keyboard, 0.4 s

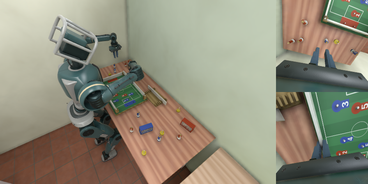R -39 852 969, 0 100 0, -85 0 -53, 7. L -228 720 1234, 1 100 -1, -81 0 -59, 19. Base. Camera 925, 1 72 70, 100 -1 0

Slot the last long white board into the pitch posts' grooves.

R> d2 f18 s1 x7
